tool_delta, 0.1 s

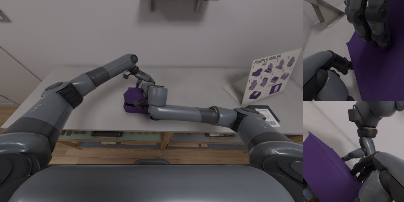R -30 479 373, -6 98 17, -26 -18 95, 73, tips 17 0 123, 28 90 124, 6 89 124, -16 84 121. L -45 544 495, 1 100 -10, -100 0 -3, 96, tips 18 8 122, 29 -105 124, 6 -107 124, -18 -107 121. Base. Head 0 55. Camera 1407, 0 82 57, 100 0 0

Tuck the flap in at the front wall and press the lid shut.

R500493514492500500501t500500501i500501500m500501500r500501500 L499500500500500500500t502499500i500499500m500500500r500500500 B500500500
